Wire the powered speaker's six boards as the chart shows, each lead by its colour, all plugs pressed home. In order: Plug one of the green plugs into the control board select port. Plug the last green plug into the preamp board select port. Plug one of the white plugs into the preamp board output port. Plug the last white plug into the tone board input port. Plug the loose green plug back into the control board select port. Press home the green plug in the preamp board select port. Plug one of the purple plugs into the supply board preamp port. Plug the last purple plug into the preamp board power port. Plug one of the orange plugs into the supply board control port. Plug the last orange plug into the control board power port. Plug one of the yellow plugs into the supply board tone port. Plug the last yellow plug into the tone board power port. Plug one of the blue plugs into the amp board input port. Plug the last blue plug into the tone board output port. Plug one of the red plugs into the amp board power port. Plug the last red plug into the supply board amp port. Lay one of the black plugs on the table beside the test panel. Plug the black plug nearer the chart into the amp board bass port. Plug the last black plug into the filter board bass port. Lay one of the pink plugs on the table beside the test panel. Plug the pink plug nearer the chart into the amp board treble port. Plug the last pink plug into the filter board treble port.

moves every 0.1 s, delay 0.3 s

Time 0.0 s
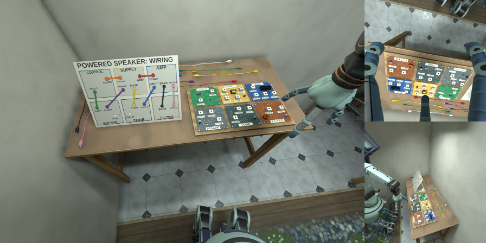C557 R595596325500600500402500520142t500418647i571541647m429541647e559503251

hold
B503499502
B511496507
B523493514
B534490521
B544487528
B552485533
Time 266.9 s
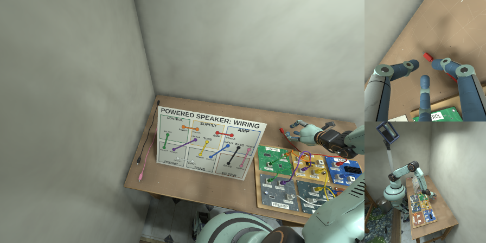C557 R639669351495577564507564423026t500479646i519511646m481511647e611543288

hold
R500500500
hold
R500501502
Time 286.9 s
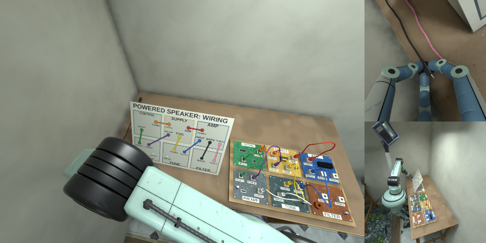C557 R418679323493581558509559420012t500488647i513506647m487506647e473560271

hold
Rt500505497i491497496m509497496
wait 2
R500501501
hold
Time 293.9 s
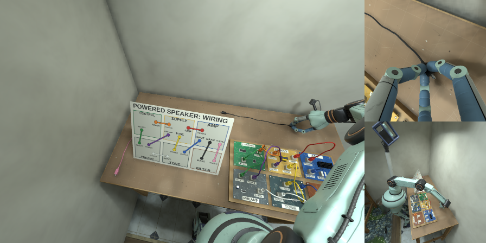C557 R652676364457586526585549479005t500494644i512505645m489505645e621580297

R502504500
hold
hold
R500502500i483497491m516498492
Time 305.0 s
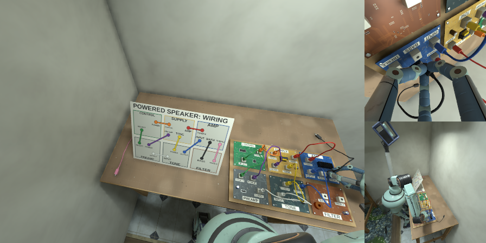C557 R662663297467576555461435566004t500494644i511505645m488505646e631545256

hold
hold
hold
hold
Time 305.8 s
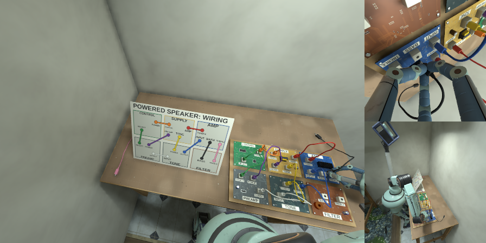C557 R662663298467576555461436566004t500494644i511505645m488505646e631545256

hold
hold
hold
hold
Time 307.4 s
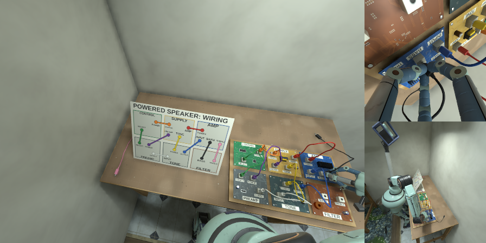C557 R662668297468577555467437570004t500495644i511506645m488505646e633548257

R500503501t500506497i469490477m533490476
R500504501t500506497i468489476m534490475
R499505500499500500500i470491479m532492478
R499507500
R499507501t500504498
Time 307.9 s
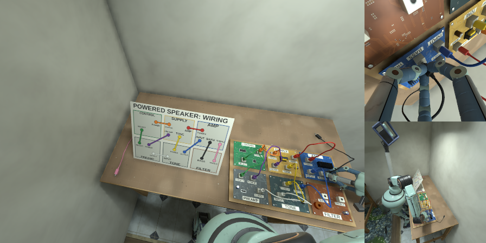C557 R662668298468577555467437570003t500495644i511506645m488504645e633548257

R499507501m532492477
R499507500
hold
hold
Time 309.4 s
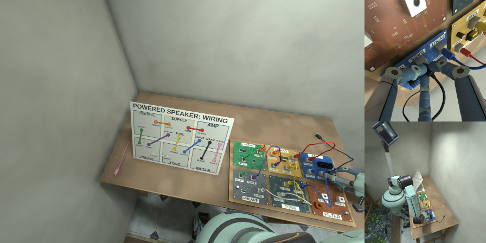C557 R662668297468578554467437571011t500492644i514509645m485507646e632548256

R511460484496500498500
R510454484493501497500m501499501
R508455490490505499500
R506459498488509502500
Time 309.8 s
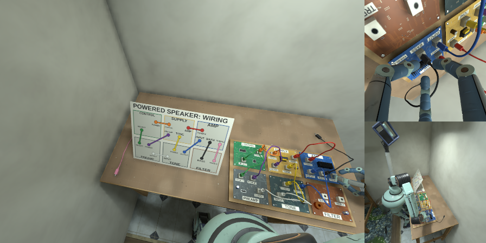C557 R665657291470579552467439572027t500480646i519511647m481511646e628538252

R507470506486515506500
R508480512485522510500
R509490518486528513500
R509495521486533515500
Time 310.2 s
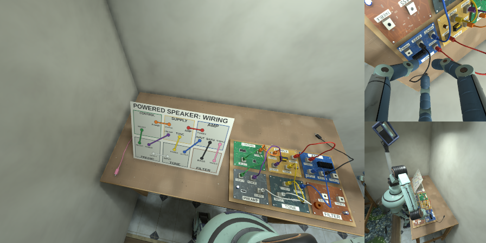C557 R669638288474587542475452584027t500479646i519510647m481511647e619528252

R508498522487535515500
R509499522489536515500
R509500522490536515500
R510500522491535514500
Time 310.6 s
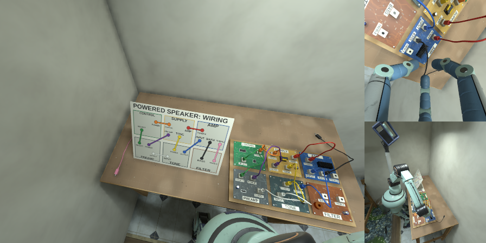C557 R673634295473590534523471593026t500479646i519510647m481511647e619530258

R510500524492536514500
R510500525492536515500
R509501524492535515500
R510501524491535515500
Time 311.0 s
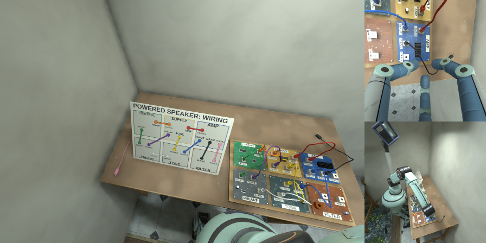C557 R677633305472589535572495569026t500479646i519510647m481511647e622535262

R510501523491535515500
R509502524492535516500
R509504523493535516500
R509508522493534516500
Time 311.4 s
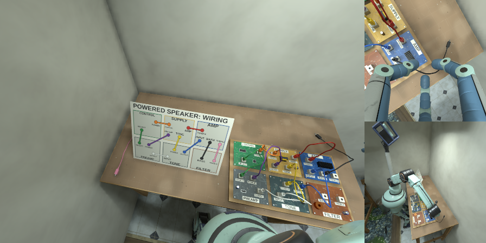C557 R681634316471588538595522522026t500479646i519510647m481511647e625542266

R509518522494534517500
R509529522496533517500
R508540520498531517500
R506547519499529516500
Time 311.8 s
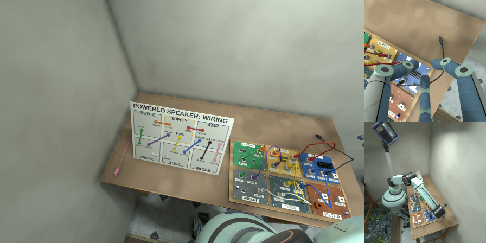C557 R685636326471585543584544470026t500479646i519510647m481511647e629551270

R504548518500524514500
R503544516501518510500
R501539513501512507500
R499531510501507504500
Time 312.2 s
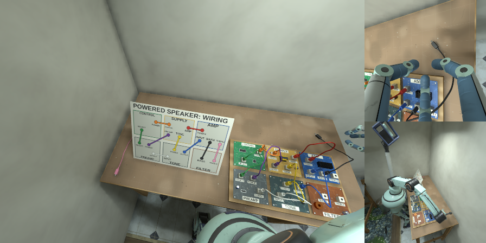C557 R688654335471580553549560437026t500479646i519510647m481511647e635567273

R498521506
R499513504
R500506502
hold
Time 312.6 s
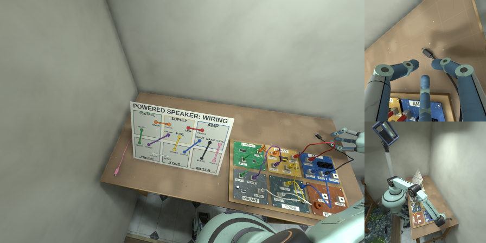C557 R688669341472576558533564431026t500479646i519510647m481511647e636578275

hold
hold
R496506511500501500500
R493511521
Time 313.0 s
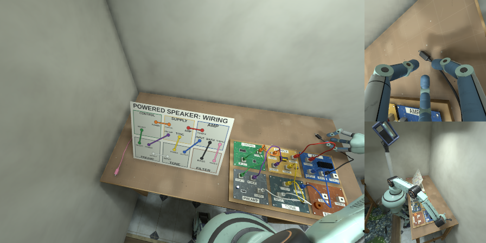C557 R688671342472576558533564431026t500479646i519510647m481511647e637580275

R493514520500501500500
R496514512
R497511506
R499508503
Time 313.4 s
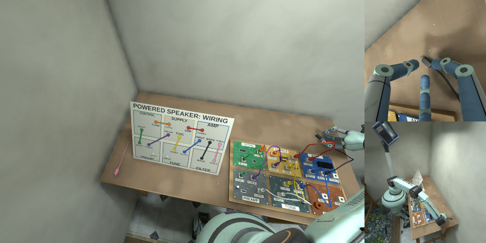C557 R686675348473577558532564430026t500479646i519510647m481511647e636584278

R500504501
R500502501
Ri500501500
Rm500502500
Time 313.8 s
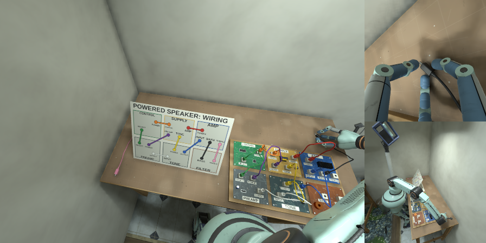C557 R685679350473576559532565431026t500479646i519510646m482510647e635587279

R500501500t500504500i496499500m505499500
hold
Rt500504500m504499500
R501501500t500504500i496498500m504498500
Rt500504500m504498500
Rt500504500i496498500m504498500
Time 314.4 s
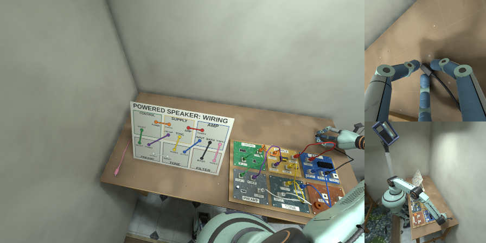C557 R685679350473576559532565431019t500482646i516508646m485508646e635587279

Rt500504500i501501500m500501500
Rt500504501
Rt500504501
Rt500505500
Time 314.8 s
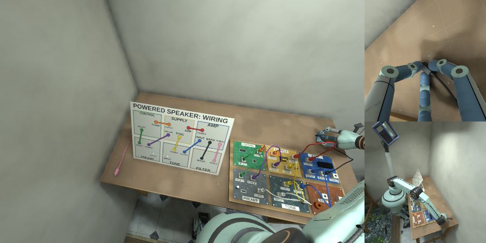C557 R685679350473576559532565431012t500487646i514507647m487506647e635587279

Rt500502499i497499499m503499499
R500501500t500504497i493497497m508496496
R500502500t500505497i492496497
Rt500506497m508496496
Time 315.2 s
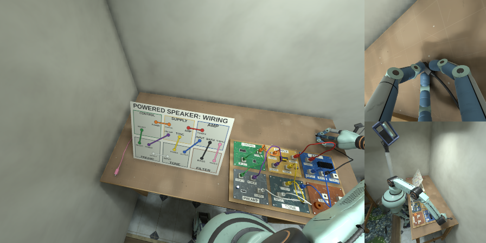C557 R685679350473576559532565431011t500491647i515508646m487507647e635587279

Rt500506497i492497497m508496496
hold
hold
Ri493497496
R500502500
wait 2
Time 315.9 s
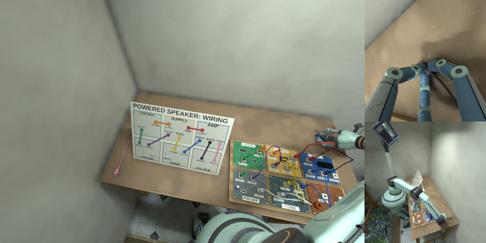C557 R685679350473576559532565431008t500492646i513506646m488506646e635588279

R500498499t500509495i488494494m513494493
R499494499499500499500t500512493i484492491m517491490
R497485498499497497500t500511494i483491490m518491489
R494475497500494495500i482491489m519491488
R491464495500490492500t500508496i481492489
R487457494499486490500t500507496m519492488
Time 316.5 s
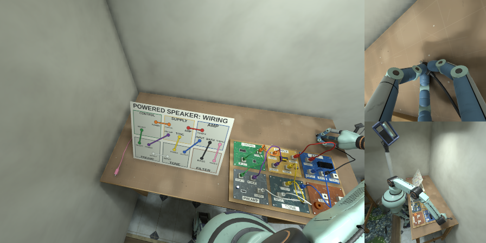C557 R685678350474577558533564430004t500496644i513505645m489505646e635583279

R484451492499482488500
R480448490500478486500m520492488
R478448486501474485500
R477450482502471485500
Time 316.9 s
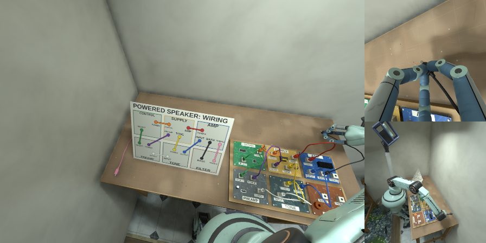C557 R680661347475580554553558438003t500496644i512505645m489505646e629562279

R477453478503469486500
R478456474505466486500t500506497i480493489
R480460472506465486500
R483465472507465487500
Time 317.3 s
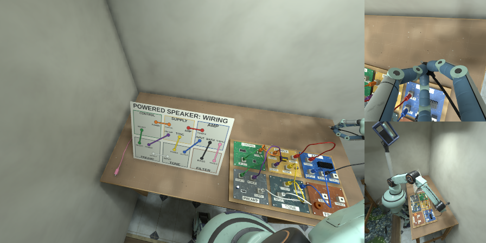C557 R671639340475585546584543467003t500496644i512505645m489505646e619540275

R485471471508465488500
R487476470508464489500i480494488m521493488
R489483469509464490500
R490488469510465491500
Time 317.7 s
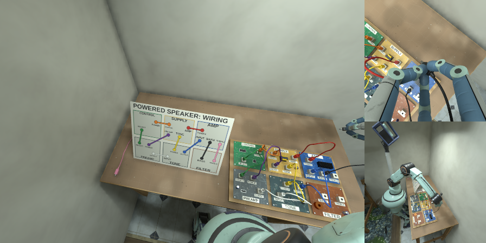C557 R663623328471586541596524518003t500496644i512505645m489504646e611527268

R491491469511465491500
R491493471512465491500
R493496471512466491500t500505497i479494487m522494487
R494500471513466491500
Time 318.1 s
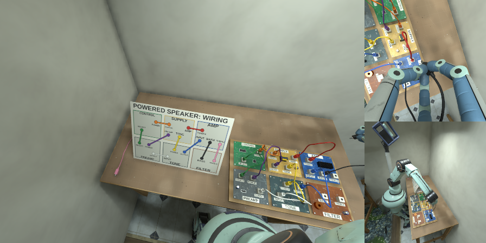C557 R657616314464586537575503566003t500496644i512505645m489504646e608521262

R495503472514466492500
R497505473515466492500t500505498
R498507474516466492500t500510494i482492489m519491488
R498509474517467492500
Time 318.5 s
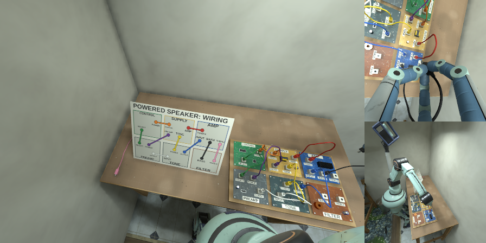C557 R654614301458584534531478592003t500496644i512505645m489505646e608520257

R498511475517468492500
R499514476517469492500
R500521478516472493500
R500529481516475494500
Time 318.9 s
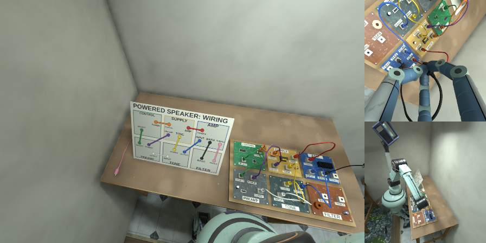C557 R653618289452582532480454587003t500497644i512505645m489504646e611521254

R501537484514479495500
R501543486512483496500
R500547490509487497500
R500547494506491498500
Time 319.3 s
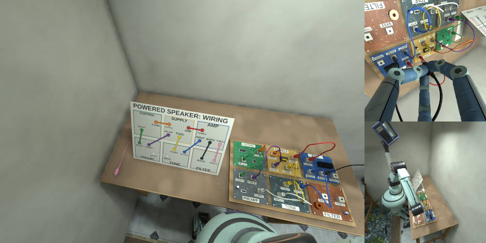C557 R652628280447579532445440558002t500497644i512505645m489504646e619527251

R500544497503495498500
R501539498502498499500
R500531498501499499500
R500524498
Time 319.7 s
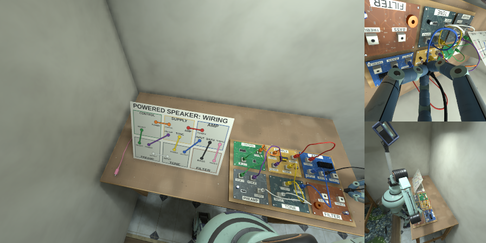C557 R652649276444576532434435539002t500497644i512505645m489504646e629539251

R499516500
R500510500
hold
R500501500
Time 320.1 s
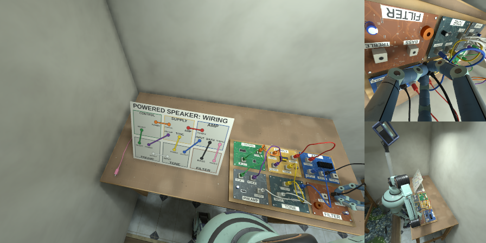C557 R653661276444576532433435537002t500497644i512505645m489504646e633547251

hold
hold
R500503500498501499500
R500506500496502498500
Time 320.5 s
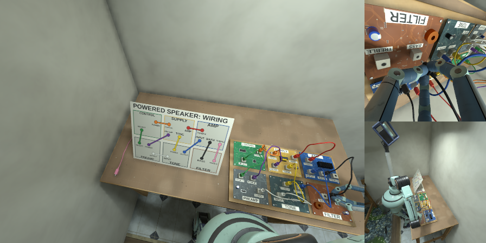C557 R652663276444577532433436537002t500497644i512505645m489504646e633547251

R499506500
R499506500499501499500
R500506500
R500506500
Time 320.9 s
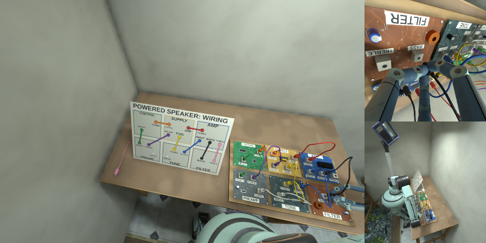C557 R653665276446579530433438541002t500497644i512505645m489504646e633547252

R500505500
R500504500
hold
hold
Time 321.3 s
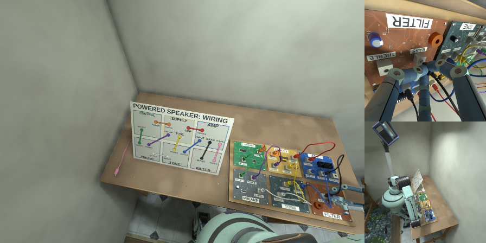C557 R652667276447579530433439541002t500497643i512505645m489504646e634548252

Rt500511494i479490487m522489486
R499503500t500514491i475487482m526487481
R499505500i474487481m527486480
R499506500
R499506501
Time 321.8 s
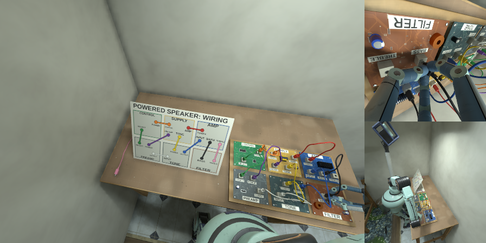C557 R653668276447579530433439541002t500498643i512505645m489505646e634549252

R498507501
R498507500
R498506500
R498506501
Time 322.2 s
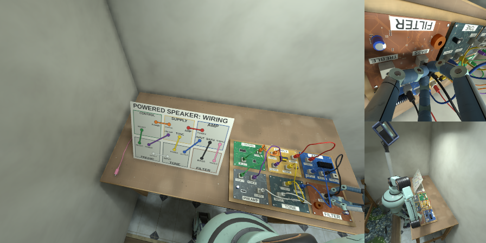C557 R653669276447579530432439541001t500499643i512505645m489504646e635550252

R498505501
hold
hold
R498502501t500506496i486493492m515493491
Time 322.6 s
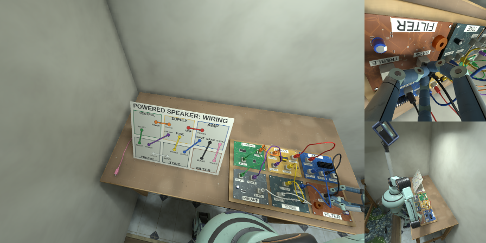C557 R653670276447579530432439541001t500500642i512505645m489504646e635550252

R498500501t500501500i499500500m501500500
R499499500t500498500i502501500m498501500
R501497500t500496500i503502500m497502500
R504493498t500486501i508505500m493505500
R508487496t500483502i509507500m493506500
R512478493500500499500t500486503i505505501m496504500
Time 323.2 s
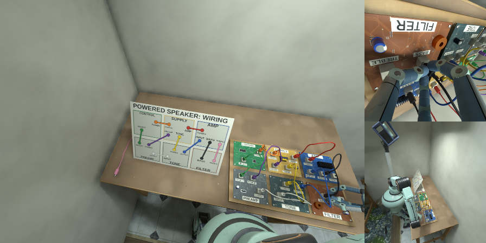C557 R653669275447579530433439541005t500498643i514506646m487505646e634550252

R514469492i499501501
R514460492498500497500t500497502
R514454492497500495500
R509451494496499494500
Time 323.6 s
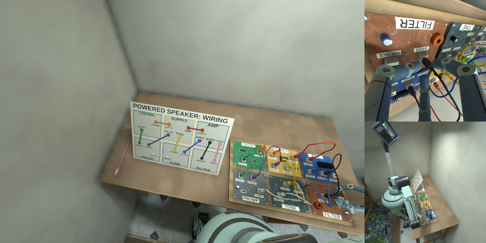C557 R657661273448580530432440541027t500481645i521512646m481510646e632545250

R503452496494497493500
R492459499491495490500
R479470502488492488500
R466482506484488487500
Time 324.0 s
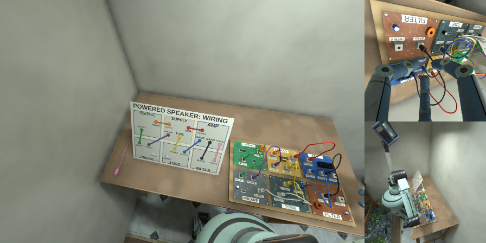C557 R662641270454585525427447544026t500479647i518510646m481510646e622531249

R456492509481485487500
R448499509479483488500
R445503508479482489500
R445505508481482492500
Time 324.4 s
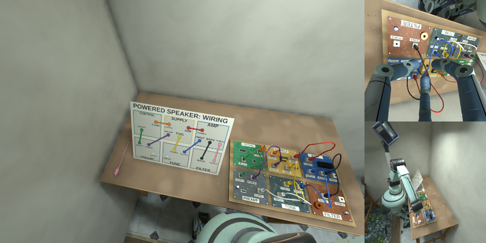C557 R651630271469595502413471540026t500479647i518510646m481510646e602515256

R445506507485483495500
R444506507489484497500
R443504507493485499500
R441503507496486501500
